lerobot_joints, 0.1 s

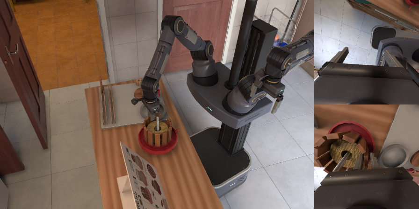R joints -26 51 -7 85 -16 53 34, 507 -34 140, 0 0 -100, -4 -100 0, 21. L joints -4 -33 -10 110 -25 100 -9, 180 360 404, 0 0 -100, 0 -100 0, 110. Torso joints 530. Base. Camera 1014 874 1233, -37 -62 -69, -85 52 0
{"right_j1.pos": -26.0, "right_j2.pos": 50.8, "right_j3.pos": -7.2, "right_j4.pos": 85.2, "right_j5.pos": -16.3, "right_j6.pos": 52.8, "right_j7.pos": 34.4, "right_grip.pos": 19, "left_j1.pos": -3.7, "left_j2.pos": -33.3, "left_j3.pos": -9.5, "left_j4.pos": 110.2, "left_j5.pos": -25.3, "left_j6.pos": 99.8, "left_j7.pos": -9.5, "left_grip.pos": 100, "t1.pos": 530.2, "forward.pos": 0.0, "left.pos": 0.0, "turn_left.pos": 0.0}

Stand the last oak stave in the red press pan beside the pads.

{"right_j1.pos": -26.7, "right_j2.pos": 47.9, "right_j3.pos": -7.0, "right_j4.pos": 84.4, "right_j5.pos": -16.0, "right_j6.pos": 56.6, "right_j7.pos": 33.7, "right_grip.pos": 19, "left_j1.pos": -3.7, "left_j2.pos": -33.3, "left_j3.pos": -9.5, "left_j4.pos": 110.2, "left_j5.pos": -25.3, "left_j6.pos": 99.8, "left_j7.pos": -9.5, "left_grip.pos": 100, "t1.pos": 530.2, "forward.pos": -0.2, "left.pos": -0.1, "turn_left.pos": 0.0}
